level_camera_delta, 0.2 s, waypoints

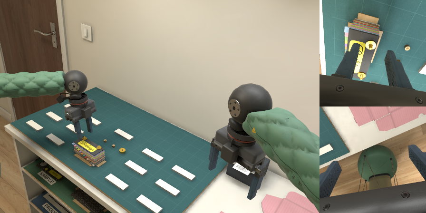R 207 515 543, 0 100 0, 64 0 -77, 110. L -247 708 963, 12 99 -9, 60 0 80, 42. Camera 1606, 3 51 86, 100 -6 0

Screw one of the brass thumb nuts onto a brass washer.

R500500500500500500500 L492494544501472502500
